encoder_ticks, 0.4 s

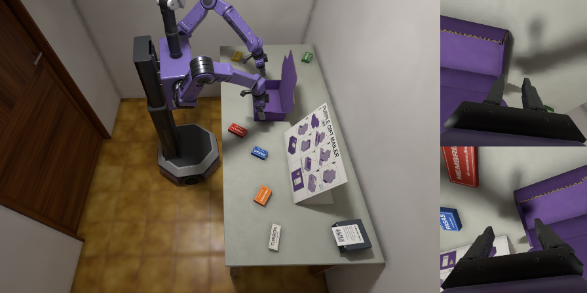R joints 167 22 6 122 -33 -45 62, 477 -278 117, 27 -7 -96, 31 95 2, 85. L joints 140 6 40 95 -38 -52 64, 558 29 116, 35 -6 -94, 17 99 0, 37. Torso joints 618. Base. Camera 113 -1143 1193, 7 53 -85, 99 -16 -1
3947,2294,2120,3433,1674,1538,2750,85,3638,2114,2503,3129,1612,1460,2778,37,618,0,0,2048

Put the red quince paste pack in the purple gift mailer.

3984,2647,2205,3499,1546,1178,3100,85,3688,2237,2449,3230,1574,1474,2725,37,619,0,0,2048
